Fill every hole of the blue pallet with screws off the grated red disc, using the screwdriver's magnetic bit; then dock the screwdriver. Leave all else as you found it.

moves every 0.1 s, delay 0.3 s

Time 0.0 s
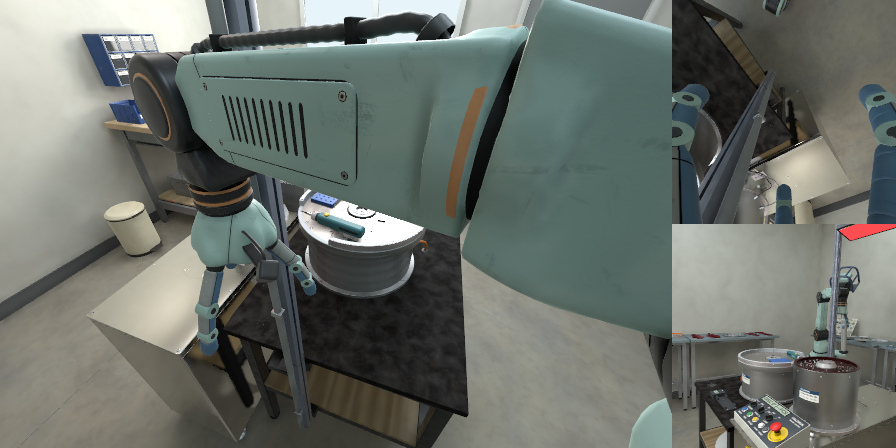C536 R470576311500600500401500487142t500418647i571541647m429541647e537519257 E492536

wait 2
B499497502
B499494504
B499491505
B498489507
B497486509
B497484511
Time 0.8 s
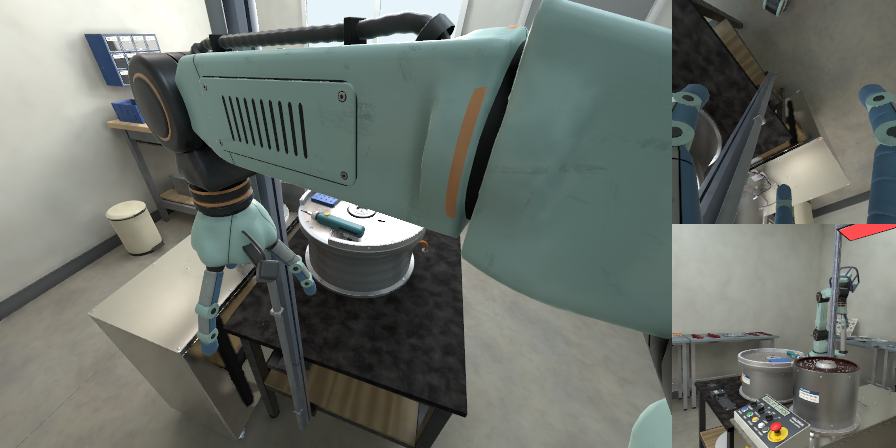C536 R470576311500600500401500487142t500418647i571541647m429541647e537519257 E492536

B497481512
B496478513
B496476515
B495474516
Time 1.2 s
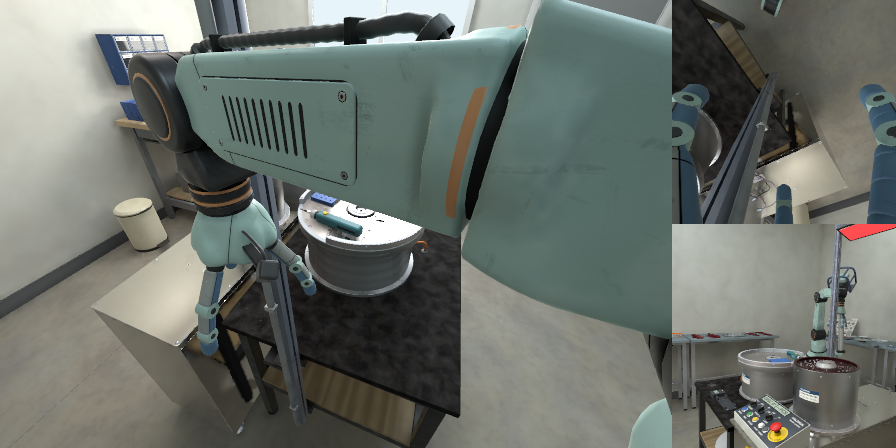C536 R470576311500600500401500487142t500418647i571541647m429541647e537519257 E492536

B495472518
B495470519
B495469520
B494467521
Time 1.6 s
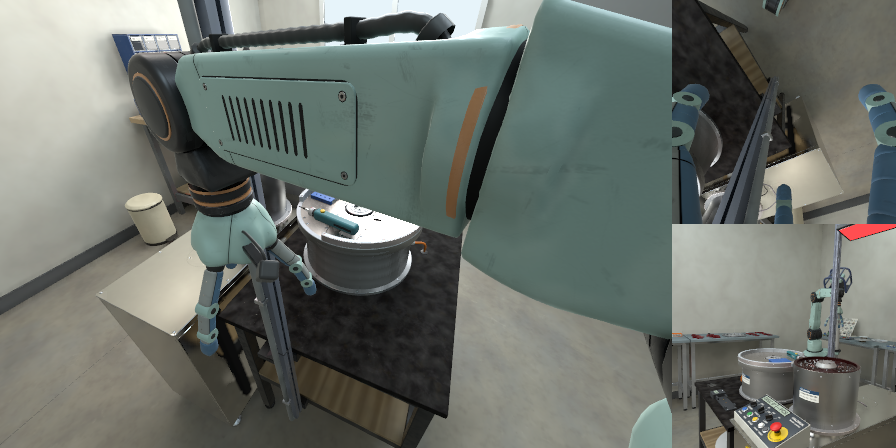C536 R470576311500600500401500487142t500418647i571541647m429541647e537519257 E492536

B494465522
B494463523
B494463524
B494462524
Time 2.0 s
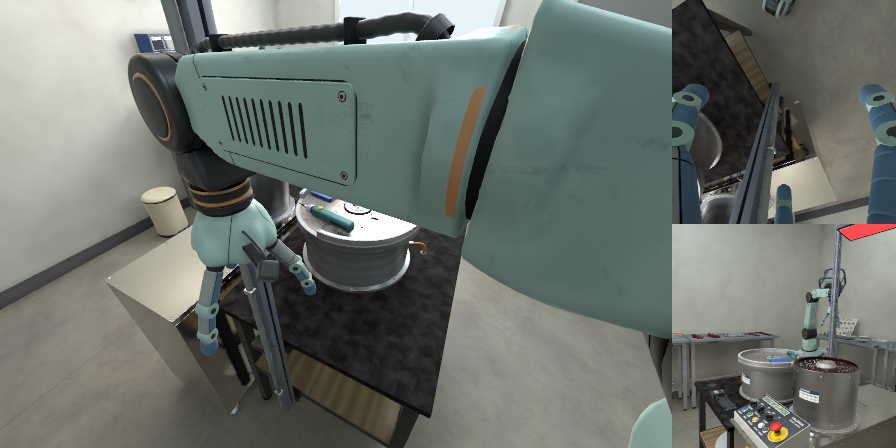C536 R470576311500600500401500487142t500418647i571541647m429541647e537519257 E492536

B494461524
B493461525
B493461525
B493460525
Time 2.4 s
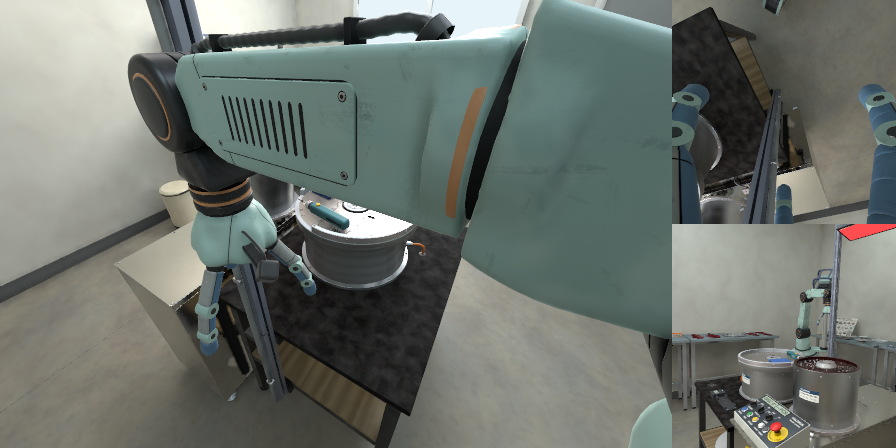C536 R470576311500600500401500487142t500418647i571541647m429541647e537519257 E492536

B494460525
B494461525
B494461525
B493462524
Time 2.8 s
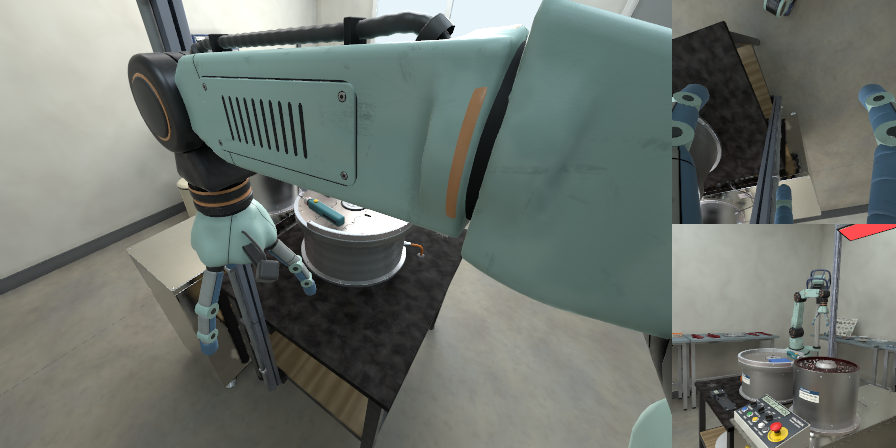C536 R470576311500600500401500487142t500418647i571541647m429541647e537519257 E492536

B493463524
B494464523
B495464523
B495466521
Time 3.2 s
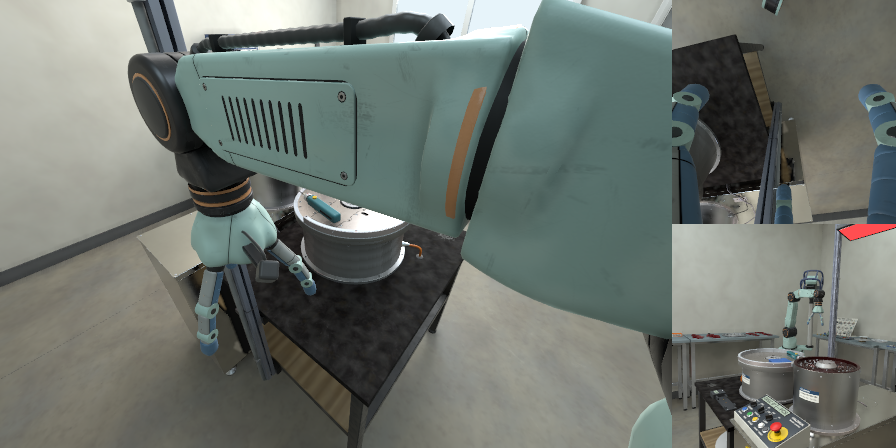C536 R470576311500600500401500487142t500418647i571541647m429541647e537519257 E492536

B494468520
B494470519
B495471518
B496473517
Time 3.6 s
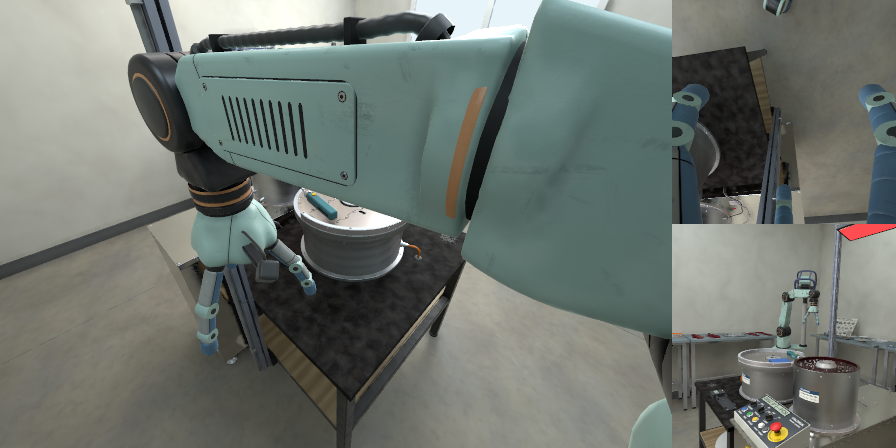C536 R470576311500600500401500487142t500418647i571541647m429541647e537519257 E492536

B496476516
B496478514
B496481512
B497483511
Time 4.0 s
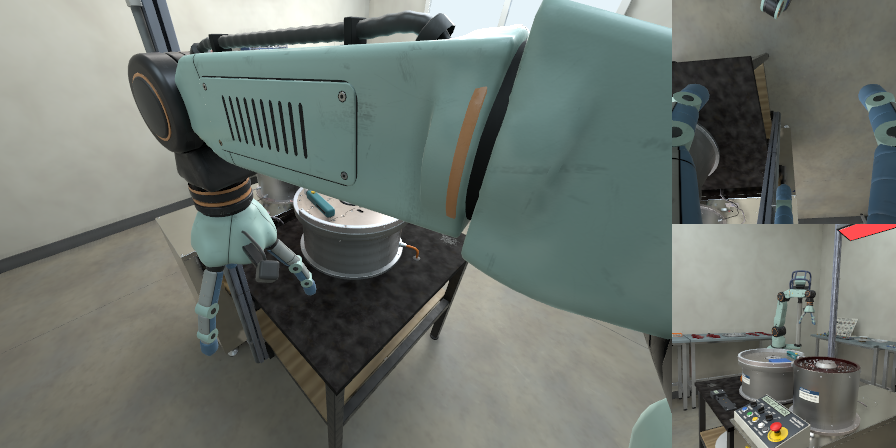C536 R470576311500600500401500487142t500418647i571541647m429541647e537519257 E492536

B498485509
B498488508
B498491506
B498494504
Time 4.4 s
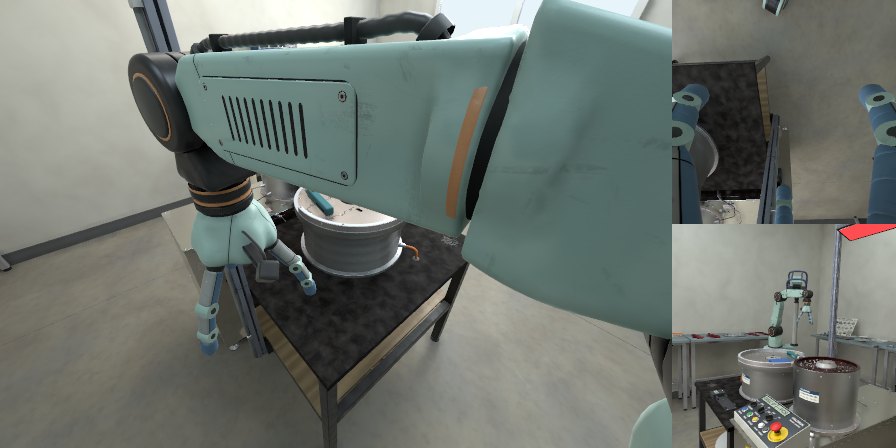C536 R470576311500600500401500487142t500418647i571541647m429541647e537519257 E492536

B499496502
hold
hold
hold
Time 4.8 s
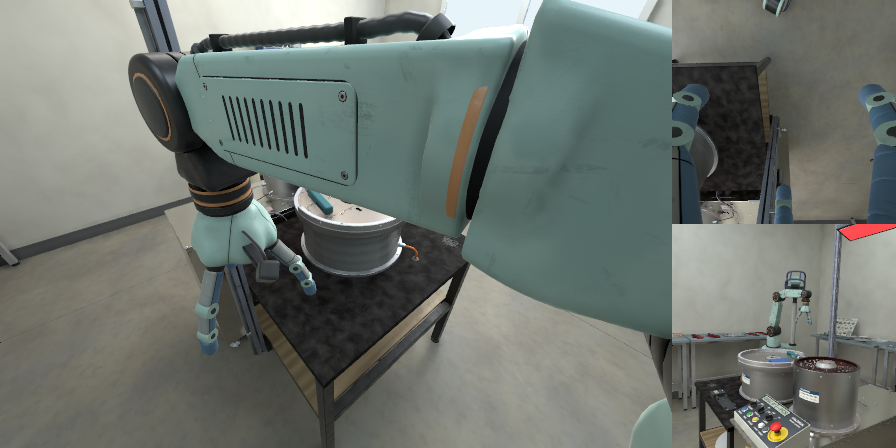C536 R470576311500600500401500487142t500418647i571541647m429541647e537519257 E492536

hold
hold
hold
B502498502
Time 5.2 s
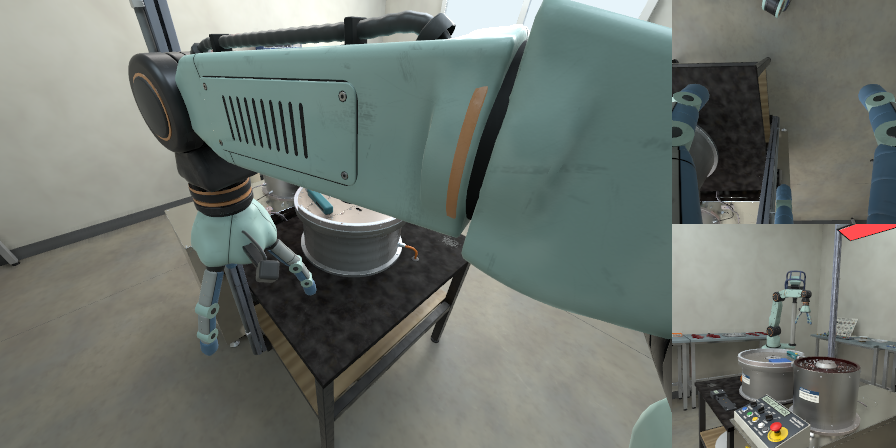C536 R470576311500600500401500487142t500418647i571541647m429541647e537519257 E492536

B505495505
B509491510
B514487515
B518483519
B521479523
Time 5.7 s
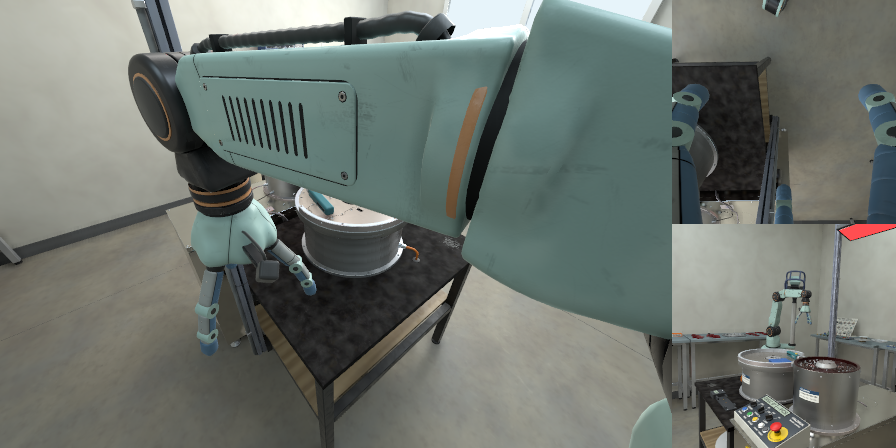C536 R470576311500600500401500487142t500418647i571541647m429541647e537519257 E492536

B525476527
B528473530
B531471533
B534468536
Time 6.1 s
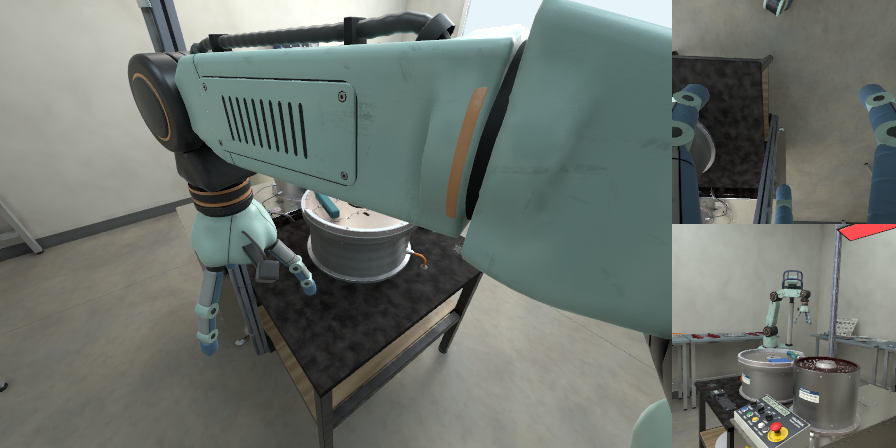C536 R470576311500600500401500487142t500418647i571541647m429541647e537519258 E492536

B536466538
B537465539
B538464540
B539464541
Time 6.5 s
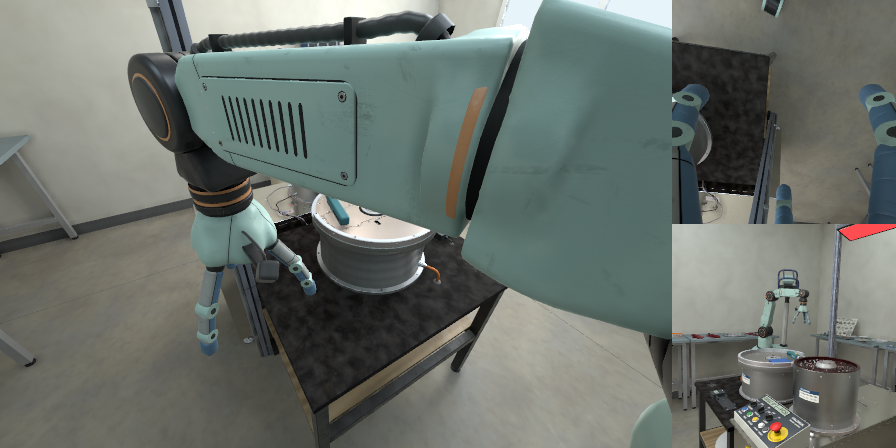C536 R470576311500600500401500487142t500418647i571541647m429541647e537519257 E492536

B540464542
B539464541
B537465539
B536466539
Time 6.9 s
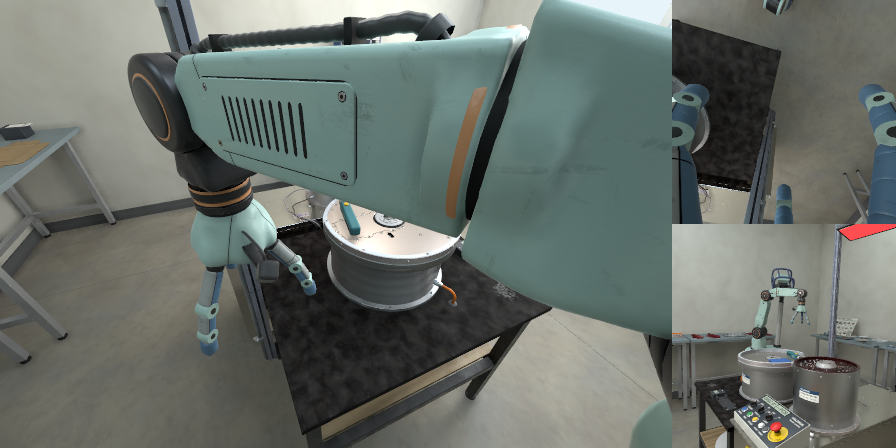C536 R470576311500600500401500487142t500418647i571541647m429541647e537519257 E492536

B534468536
B532470534
B529472531
B526475528
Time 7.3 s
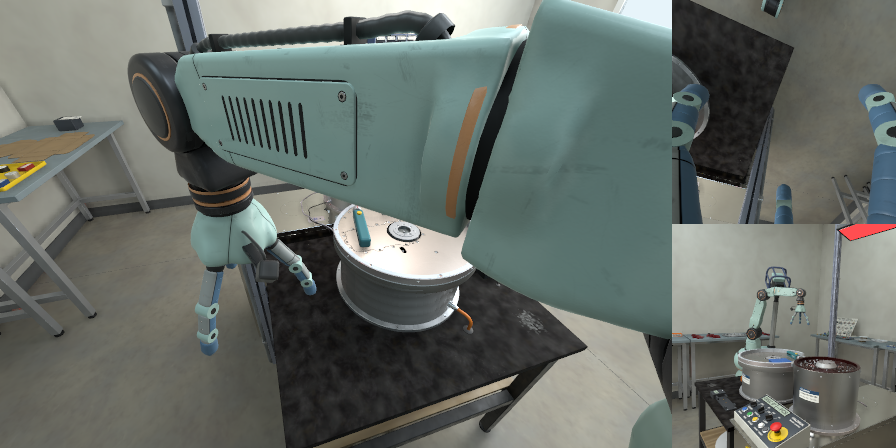C536 R470576311500600500401500487142t500418647i571541647m429541647e537519257 E492536

B523478525
B519482520
B515485516
B511489512
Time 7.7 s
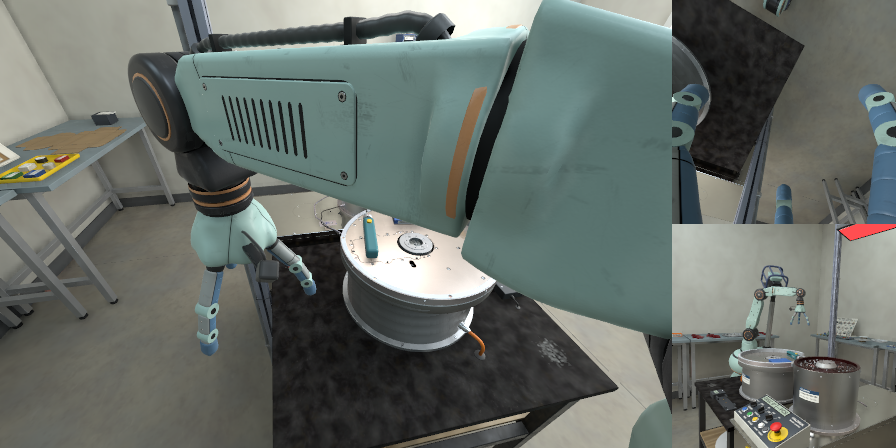C536 R470576311500600500401500487142t500418647i571541647m429541647e537519257 E492536

B507494508
hold
hold
hold
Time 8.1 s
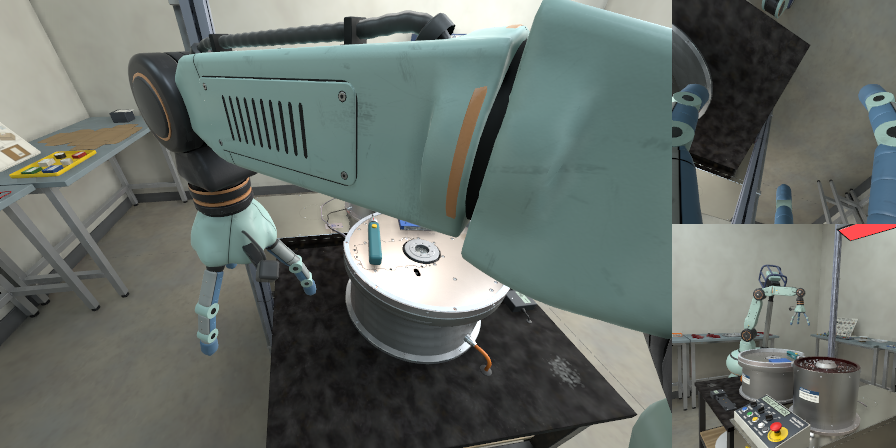C536 R470576311500600499401500487142t500418647i571541647m429541647e537519257 E492536

hold
hold
hold
hold
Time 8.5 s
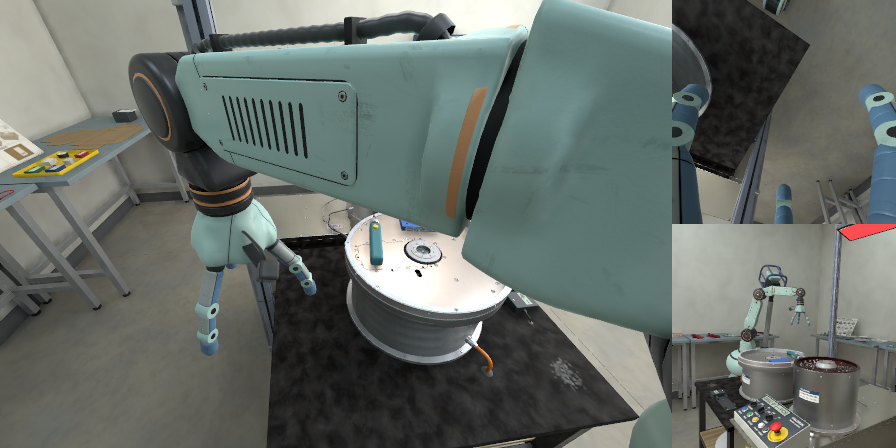C536 R470576311500600500401500487142t500418647i571541647m429541647e537519257 E492536

R500498500
R500492500e500492499
R500484500e499483498
R500477500e499478498
R500474500e499479499
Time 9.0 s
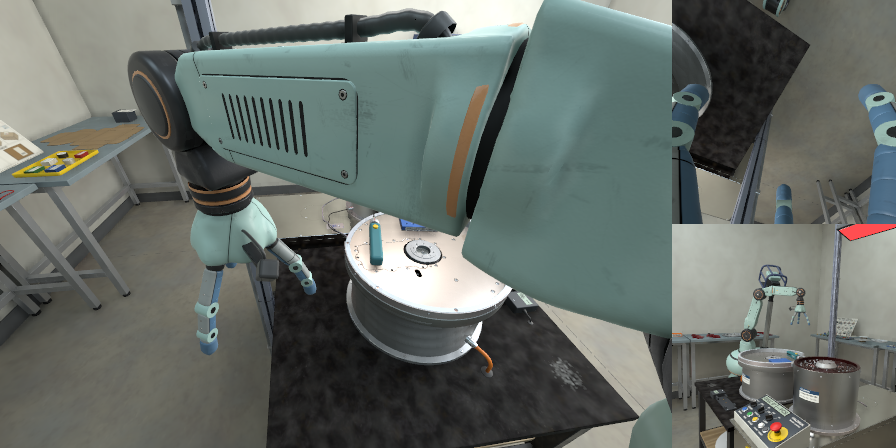C536 R470575311500600500401500487142t500418647i571541647m429541647e537519257 E492536

R500475500e499480499
R500479501e499480499
R500480501e499480500
R500480500e499480499
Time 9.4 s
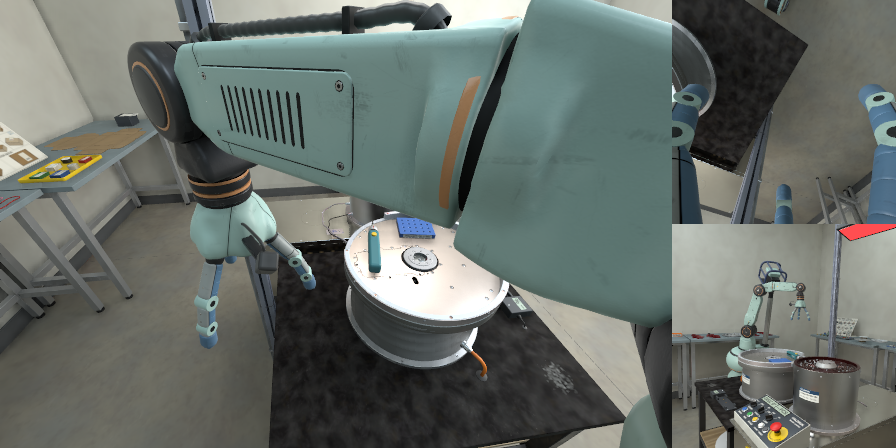C536 R470574312500600500401500487142t500418647i571541647m429541647e536519258 E492536

R500482500e500480499
R500488500e500481499
hold
hold
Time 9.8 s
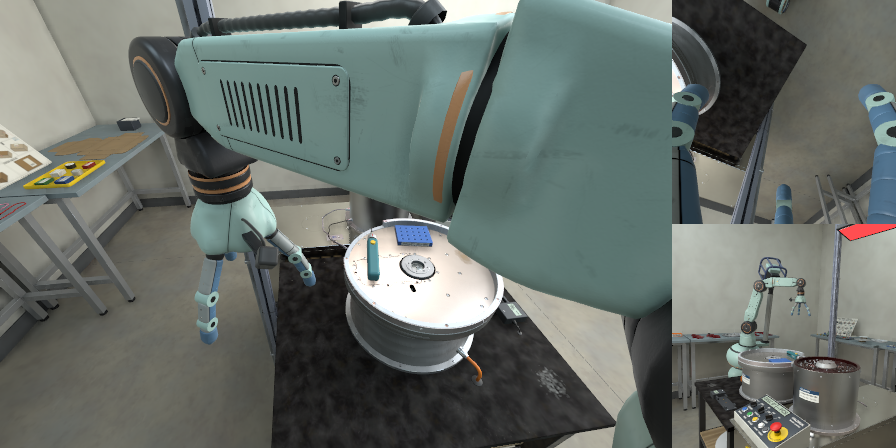C536 R470574313500600500401500487142t500418647i571541647m429541647e536519258 E492536

R500500499
hold
hold
R500502507t500501500i499499500m501499500
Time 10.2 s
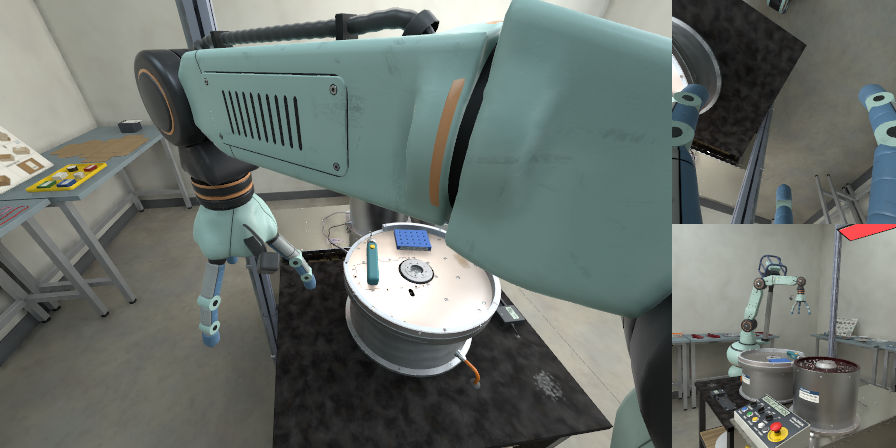C536 R470575313500600499401500487142t500418647i571541647m429541647e536518259 E492536

R500505514500501500500t500508503i490494504m510494504
R500508525501502500500t500504500i496498500m504498500
R501511535501502501500t500503499
R503515542501503501500t500501498i501501498m499501498
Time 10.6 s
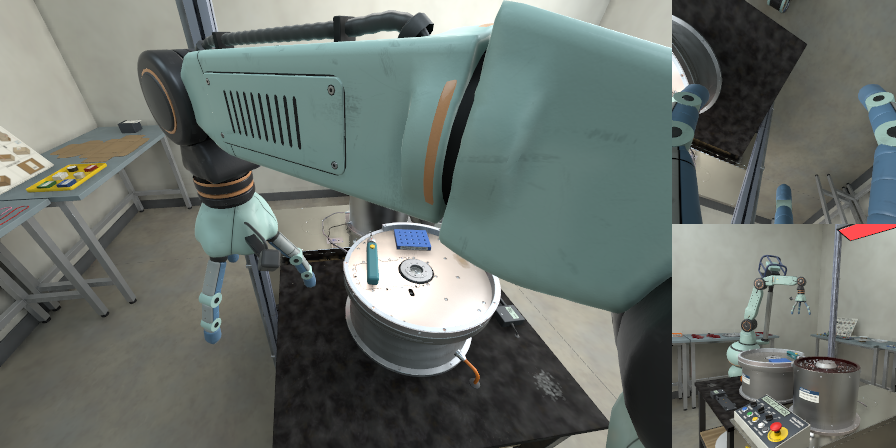C536 R470576316500600499401500487142t500420647i568539648m432539648e535519260 E492536

R507516546501503500500t500508500i494497499m506497499
R510516547502503500500t500507502i490494502m510494502
R512517547502503501500t500516503i478487503m522487503
R515517546502503501500t500501499i498499499m502499499
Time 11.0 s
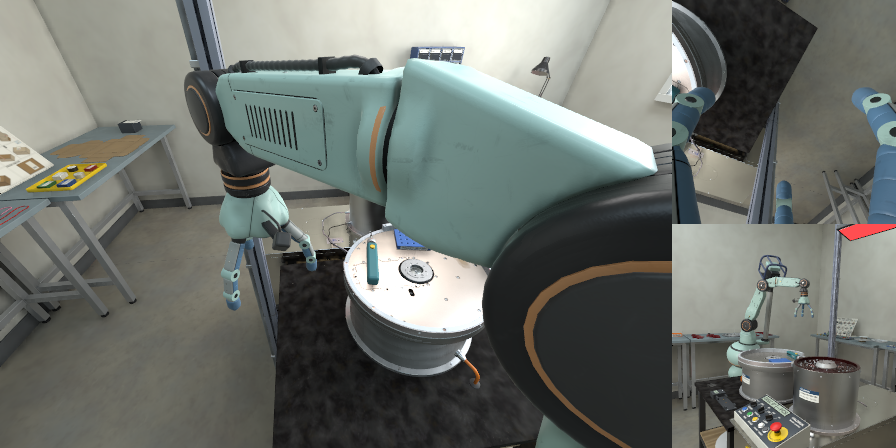C536 R472582333499600500400499491132t500426647i564537647m436537647e529524269 E492536

R517517545503503500500t500504498i502501498m498501498
R520518544503503500500t500502497i504502497m496502497
R522518542502503500500t500505499
R524518541502503500500t500504500i497498500m503498500
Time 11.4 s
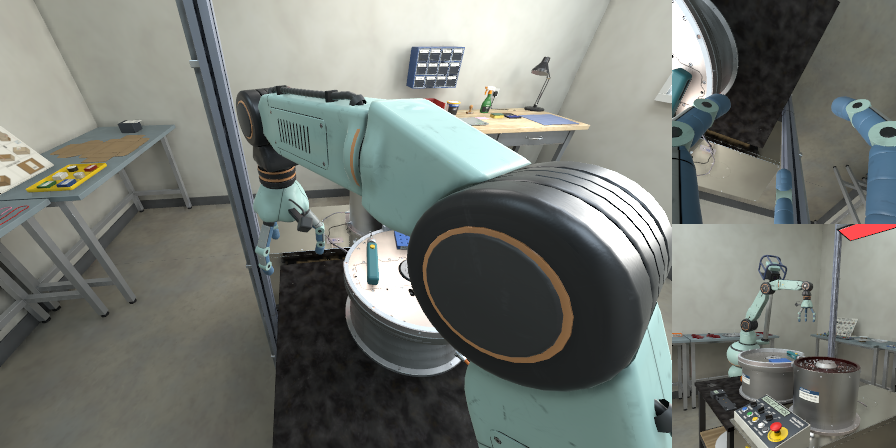C536 R478590354499600502400499496111t500434647i554531648m446531648e526531280 E492536

R526519540503503500500t500505500i496498500m504498500
R528519538503503500500t500503500i496498500m504498500
R530519536502503500500t500508500i492495500m508495500
R531520535502503499500t500504500i491495500m509495500
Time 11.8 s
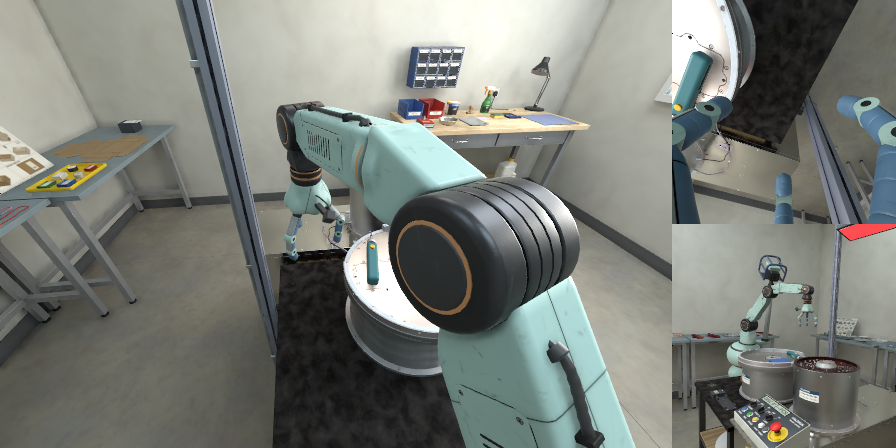C536 R488598372498600505400498500105t500441647i553530647m447530647e527538291 E492536

R533521534503503499500t500514499i480488498m520488498
R534521531503503500500t500504500i496498500m504498500
R535521529502503500500i494496499m506496499
R536523528502502499500t500501501i504502501m496502501
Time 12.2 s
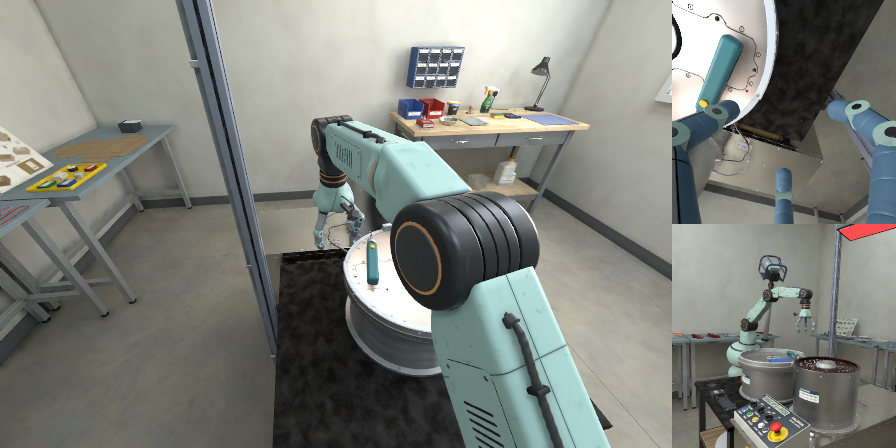C536 R502606387499600508400499505082t500449646i542524646m458524647e530547301 E492536

R536525526502502499500t500502500
R533525521502502499500
R528524516502502499500i501501500m499501500
R517520509
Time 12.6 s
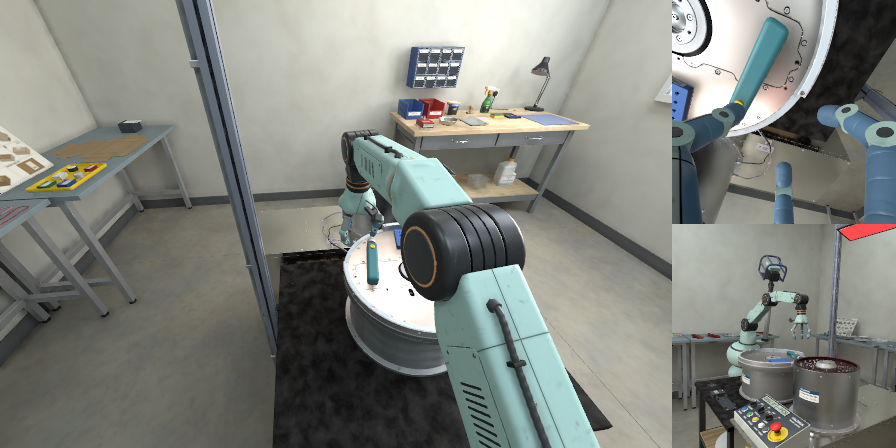C536 R518616400500600510400499508075t500453647i539522647m461522647e536555309 E492536

R509515504
R503507502
hold
hold
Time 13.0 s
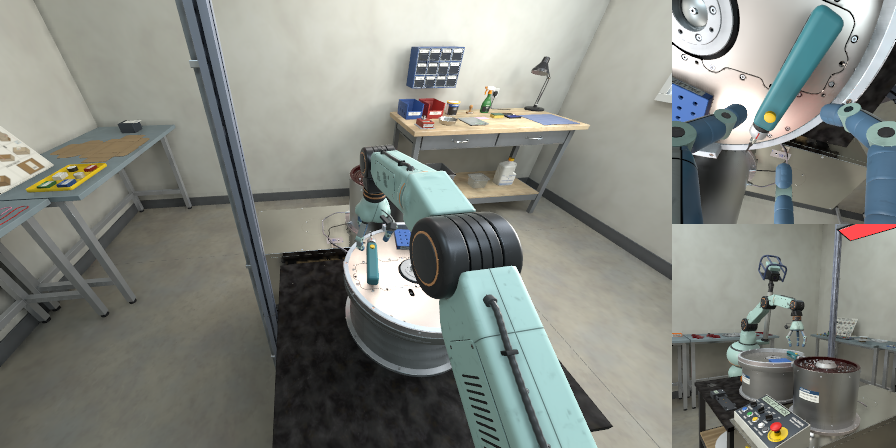C536 R526625404501599511400500510077t500453646i540523647m460523647e539559312 E492536

hold
R499502498t500503500i497498500m503498500
R499506497t500506500i492495499m508495499
R499510496t500502500i497498500m503498500
R499515495t500499500i501501500m499501500
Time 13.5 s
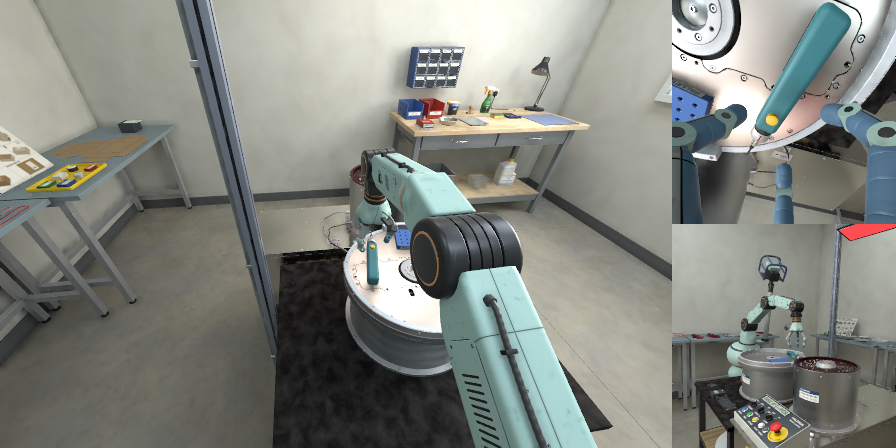C536 R526626404501599511400500510076t500454646i540523647m460523647e539559312 E492536

R499520495
R499524496i503502500m497502500
R500523498
R500519500i499500500m501500500
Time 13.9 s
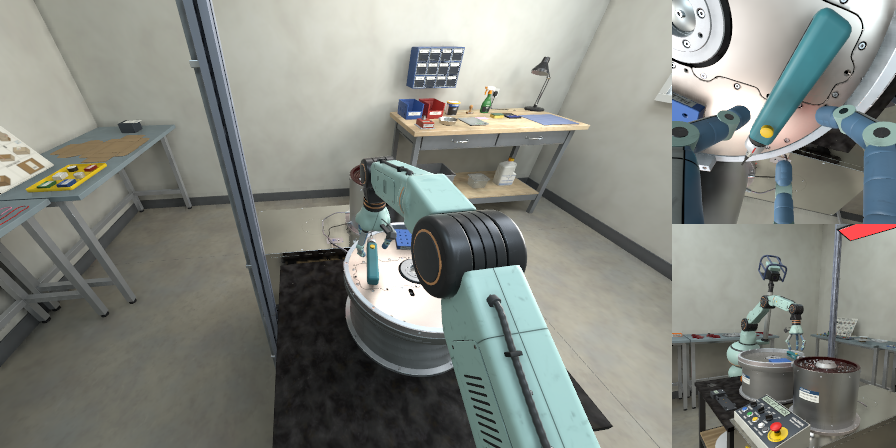C536 R526633402501599512400500510071t500456646i537522647m463522647e539557311 E492536

R500513500t500505499i493496499m507496499
R500507500t500503500i498499500m502499500
R500503500t500508499i492495498m508495498
Rt500500501i502501501m498501501
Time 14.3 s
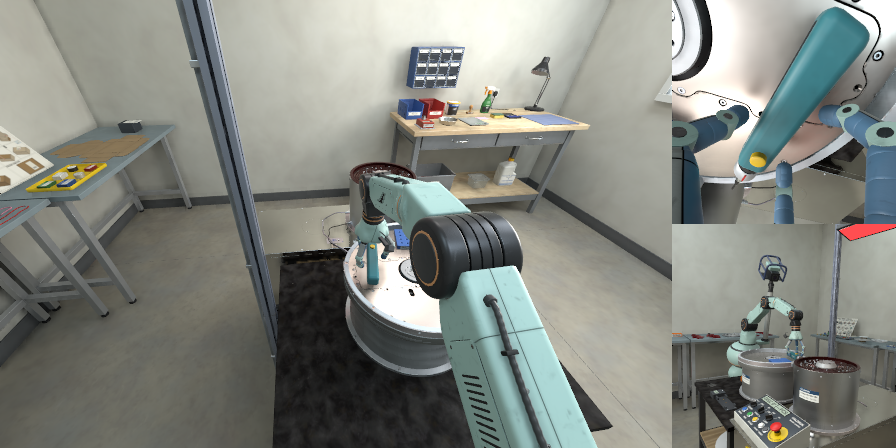C536 R526641402501599511400500510070t500456646i537522646m463522646e539559312 E492536

hold
Rt500509501i492495501m508495501
Rt500512500
Rt500513500i489494500m511494500
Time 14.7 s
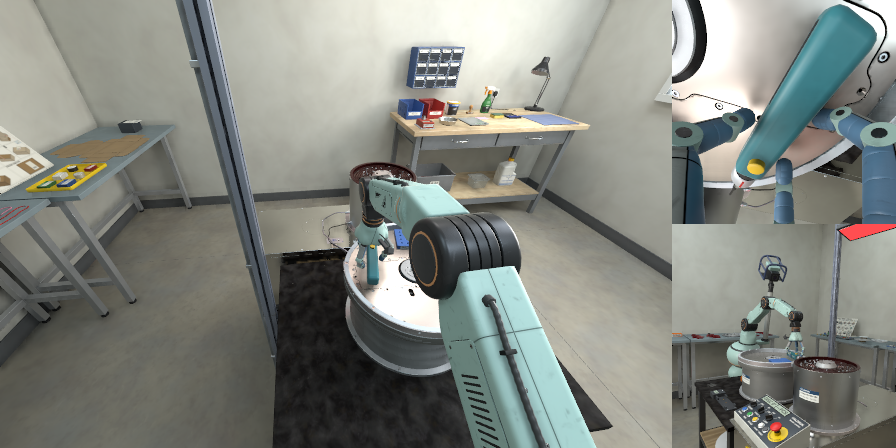C536 R526642402501599512400500510064t500460647i535520647m465520647e539559312 E492536

Rt500502499i498499499m502499499
Rt500512495i487492494m514491494
Rt500524489i473483484m527483484
Rt500532483i466479476m534478476
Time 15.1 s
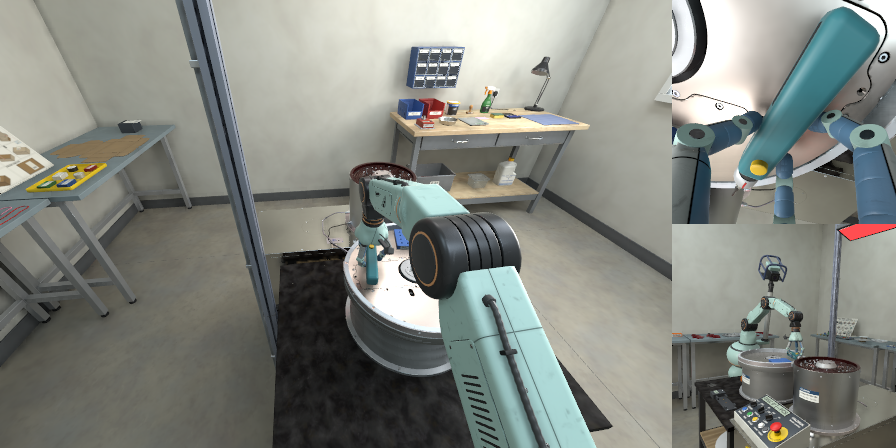C536 R526642402501599512400500510045t500469648i526516647m474516647e539559312 E492536

Rt500532483i475480481m525480481
R500498500t500536480i485479487m515479487
R500495500t500534483i492478492m509478491
R500490500m508477491
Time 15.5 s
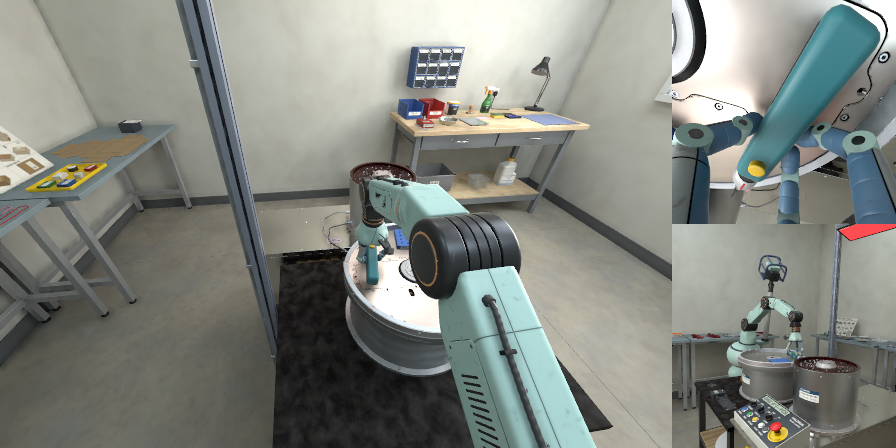C536 R526642402501599511400500510024t500470646i506513639m494514639e539559312 E492536

R500484500t500534482i493476490m507476490
R500479500i494476490m506476490
R500479500t500534483i496476491m504476491
R500482500i498476492m503476492
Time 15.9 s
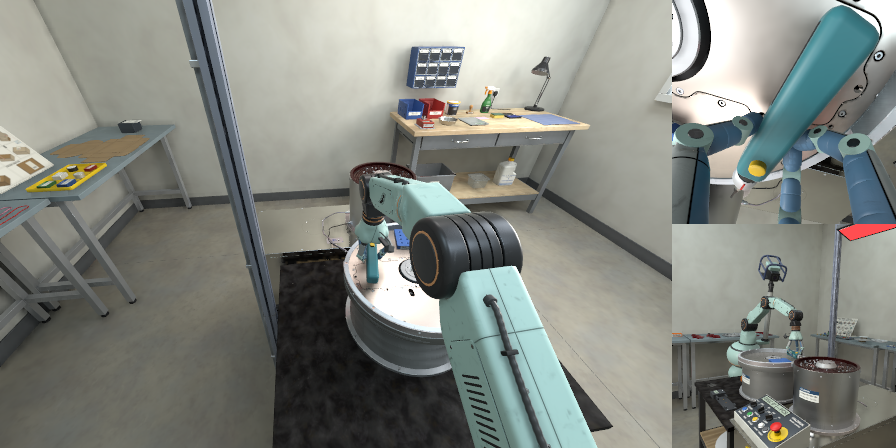C536 R526638402501599512400500510023t500470646i506513641m494513641e539558311 E492536

R500486500t500533483i499476492m501476492
R500491499i501476493m500476493
Ri502476494m498476494
Ri503476494m498476494
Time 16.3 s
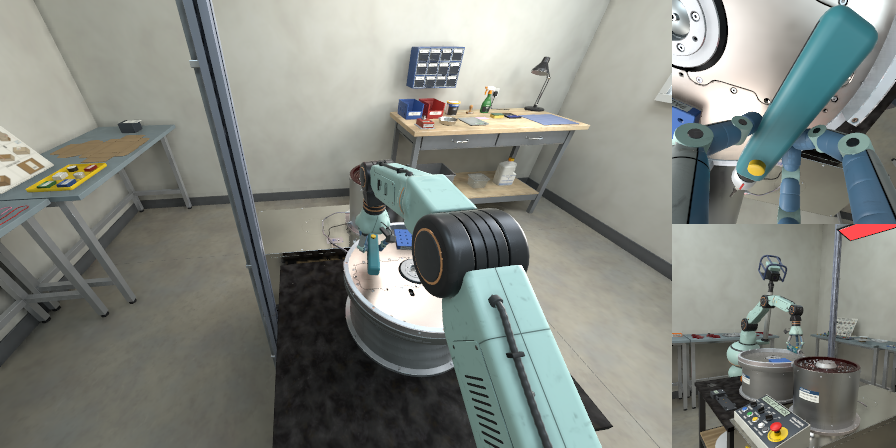C536 R526631402501599512400500510023t500469647i507512641m493512641e539556310 E492536

Ri503476494m497476494
Rt500535482
R500496499
R500490498
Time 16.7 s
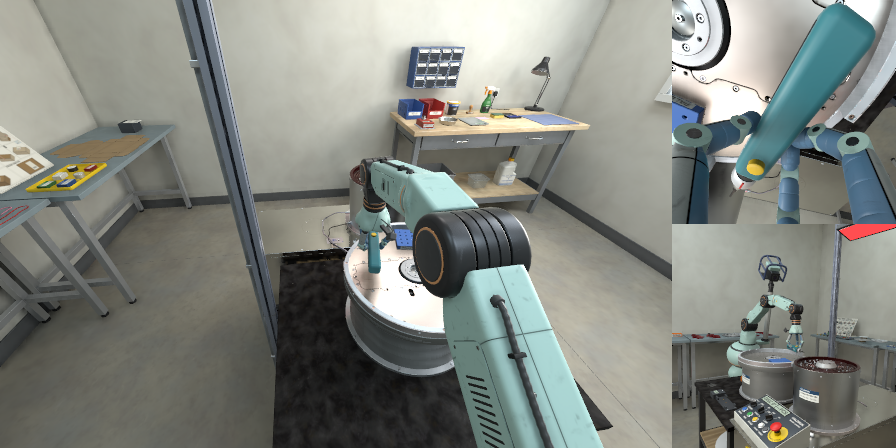C536 R526630402501599511400500510023t500468647i507511641m493511641e539556310 E492536

R500482495501502500500t500536481i502476493m498476493
R500472492502504501500
R499465491505508502500
R496461492508516504500
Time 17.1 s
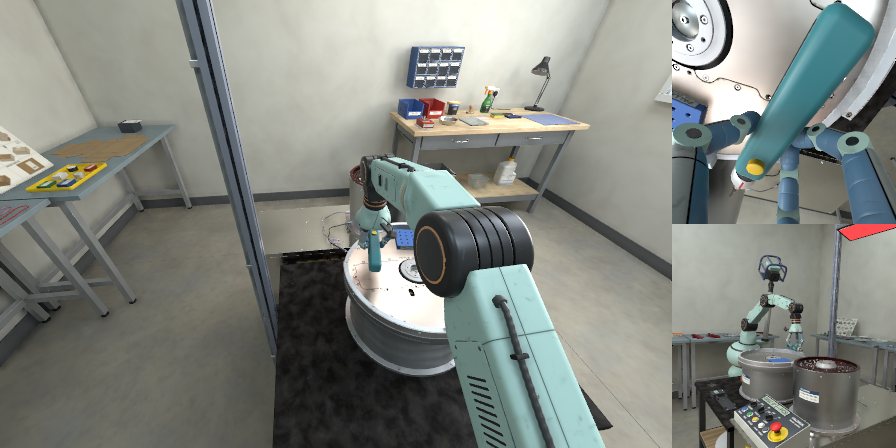C536 R526626401501599512401500511023t500468647i507511641m493511641e539554308 E492536

R493466496510522507500t500537480m498475493
R492475501511524509500
R492484504511524510500
R491489506511523511500
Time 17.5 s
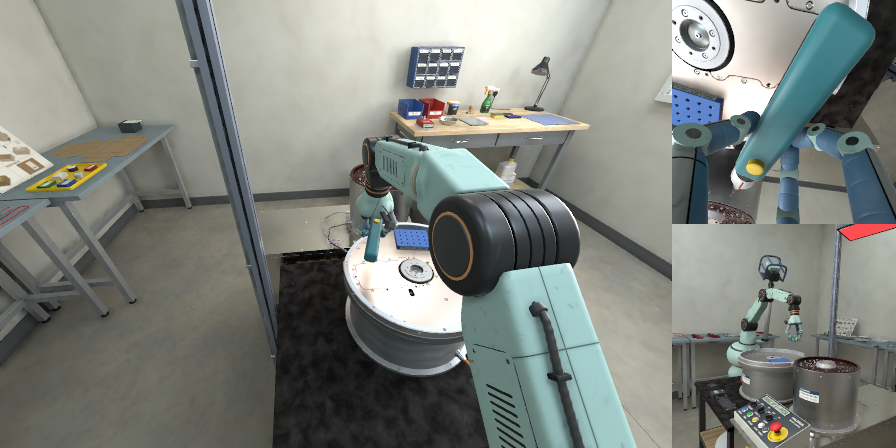C536 R524611398499597523406491532023t500467647i508511641m493511641e540542299 E492536

R490492507511523513500
R489493507510523514500
R489494507510522515500
R490495506510521517500t500538479i502476493m497475493
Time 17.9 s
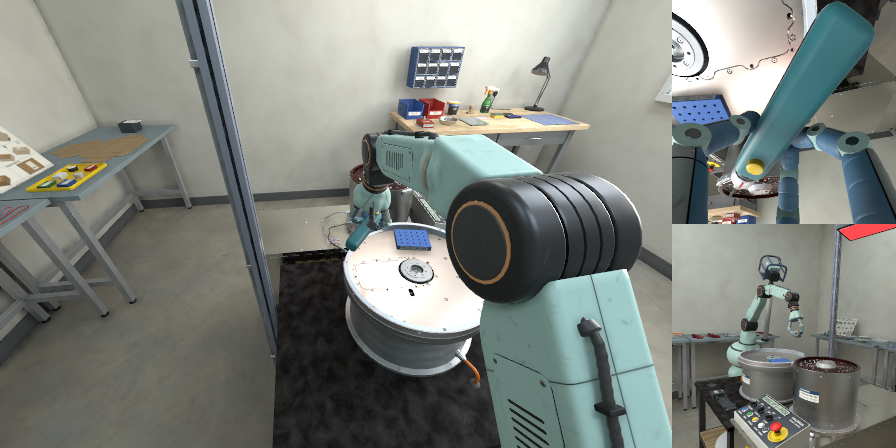C536 R520606401494591541426469560023t500467647i508511641m493511641e540536292 E492536

R491494505509520518500
R490494505509520518500
R489494504508520519500t500539478
R490494503508518521500
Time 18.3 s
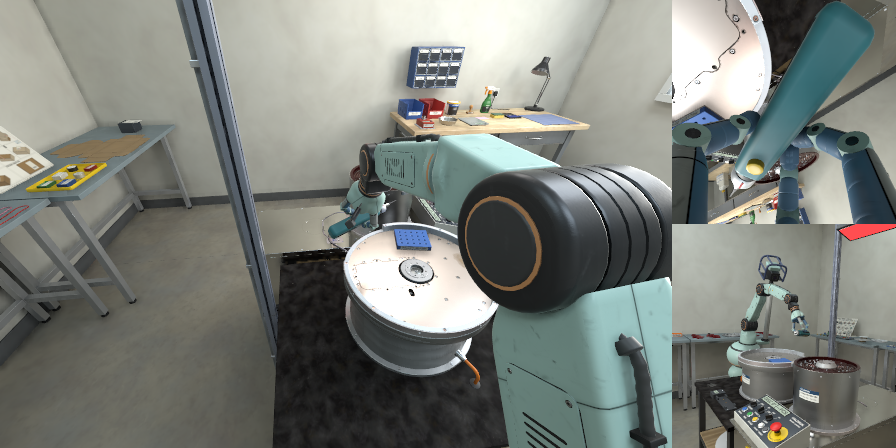C536 R515604405489582556459445573023t500467647i508510641m493511641e540532288 E492536

R490493502508517522500
R491492500507517522500
R491492499506516523500
R491491498506515524500
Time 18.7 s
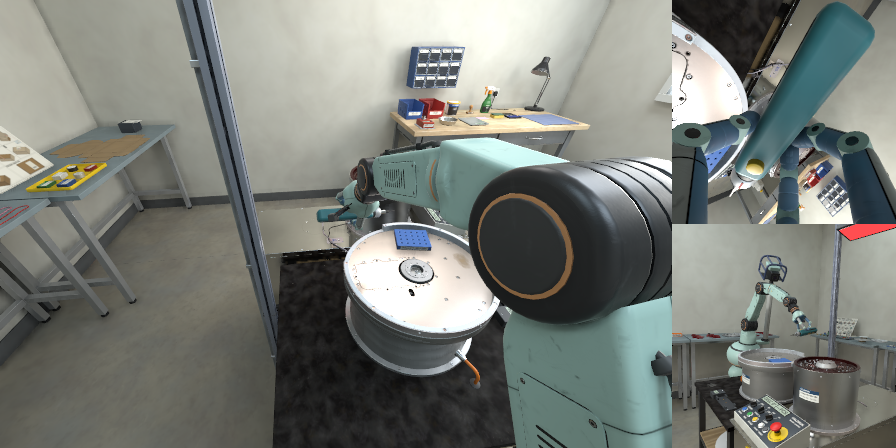C536 R511601407483570570500429571023t500467646i508510641m493511641e540530284 E492536

R491490496506514524500
R492489495506512524500
R492488493506511525500
R492488492505510526500
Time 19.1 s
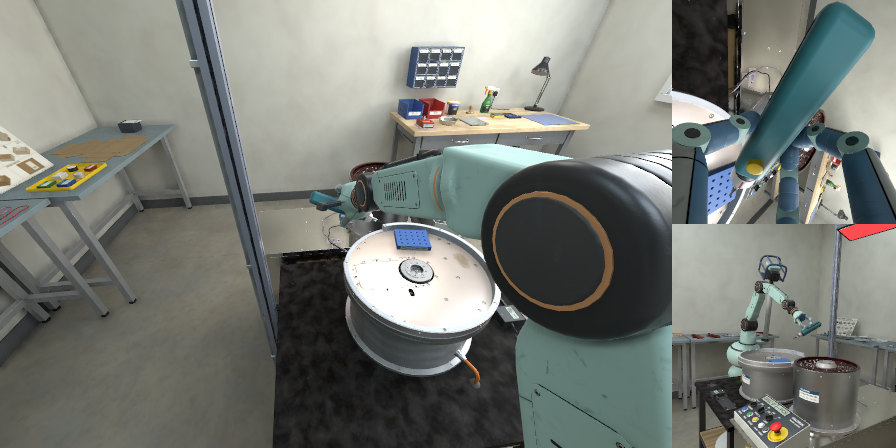C536 R507597407478556580541431559023t500467646i508510641m493511641e541527280 E492536

R492487491504509527500
R493486489504508528500
R494485487504507528500
R495484486503506527500
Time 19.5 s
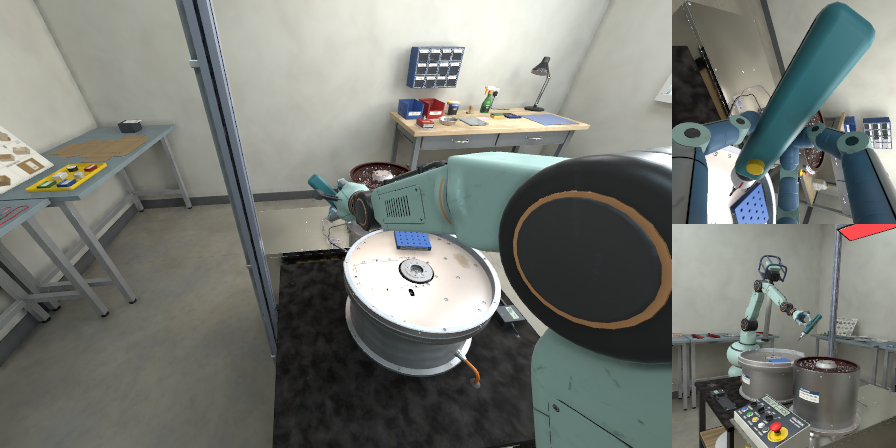C536 R503591404473539588573449545023t500467646i508510641m493511641e541525276 E492536

R497485486503505526500
R498485486503504523500
R498488488502502517500
R499492492501501512500
